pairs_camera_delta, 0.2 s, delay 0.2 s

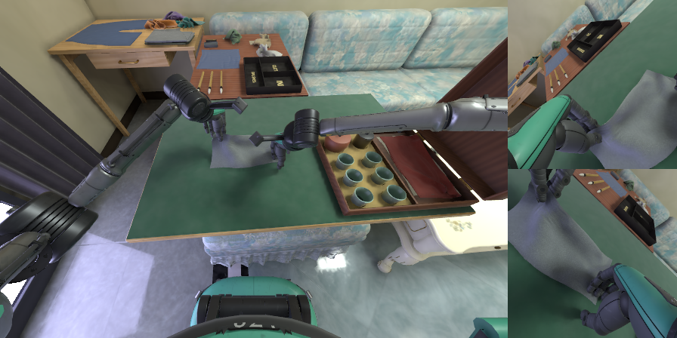R 79 -27 560, 1 67 75, -16 -74 66, 30, tips 15 24 124, 21 69 126, 3 71 125, -13 70 122, -28 72 110. L -106 -109 544, 0 59 81, -10 81 -59, 0, tips 15 -38 126, 22 -51 126, 4 -53 127, -13 -47 122, -28 -49 109. Base. Head 0 42. Camera 1214, 0 -59 -81

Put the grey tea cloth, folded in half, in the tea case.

R: position x=+0 y=-9 z=-9 rotation rx=+1.3 ry=-0.3 rz=-0.4 grip=+9 thumb thumb_x=+0 thumb_y=-4 thumb_z=+1 index index_x=+0 index_y=+8 index_z=+0 middle middle_x=+0 middle_y=+4 middle_z=+0 ring ring_x=+0 ring_y=+4 ring_z=+0 little little_x=+0 little_y=+4 little_z=+0 | L: position x=+0 y=+0 z=+1 thumb thumb_x=+2 thumb_y=-22 thumb_z=-9 index index_x=-2 index_y=+13 index_z=-5 middle middle_x=+1 middle_y=+8 middle_z=-4 ring ring_x=+0 ring_y=-1 ring_z=+0 little little_x=+0 little_y=+0 little_z=+0 | base forward=+0 left=+0 turn_left=+0.0 | head pan=+0.1 tilt=+0.0
